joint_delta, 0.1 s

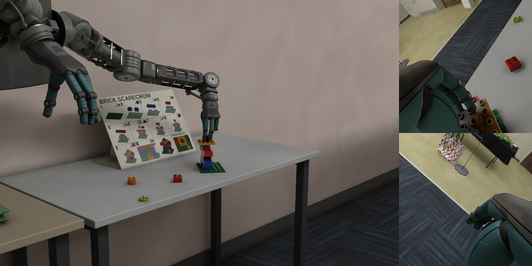R joints 44 47 -22 113 46 -96 31, 563 -297 1136, 0 0 -100, 100 0 0, 96, tips 15 -12 123, 21 106 124, 4 106 125, -13 107 122. L joints -19 64 30 44 102 -92 -105, 243 745 870, -5 -6 -100, -67 74 -1, 23, tips 15 -25 124, 25 -62 125, 6 -63 124, -10 -43 56. Torso joints 402. Base. Camera 1295 -1034 1308, -51 84 -20, 85 52 0

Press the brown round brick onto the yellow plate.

R501500500500500499500500 L505503497495499497500487t500501500i500499500m500499500r500501501 B500500500
